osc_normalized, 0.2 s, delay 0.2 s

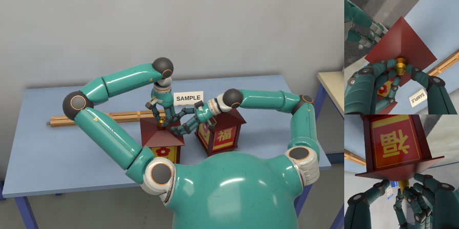R 380 131 201, 1 87 -49, -99 9 14, 50, tips 0 -34 145, 12 33 147, -12 33 147. L 382 183 230, 1 0 -100, 74 67 0, 17, tips 0 17 145, 12 -18 147, -12 -16 147. Base. Camera -668 324 1241, 72 -12 -68, -14 -99 3

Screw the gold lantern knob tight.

[0.000, 0.000, 0.000, 0.000, 0.000, 0.000, 0.20, 0.000, 0.000, 0.000, 0.000, 0.000, 0.000, 0.000, 0.000, 0.000, -0.001, -0.011, -0.003, 0.005, 0.005, -0.670, 0.98, 0.000, -0.018, -0.007, 0.000, 0.008, -0.003, 0.000, 0.016, -0.006, 0.000, 0.000, 0.000]
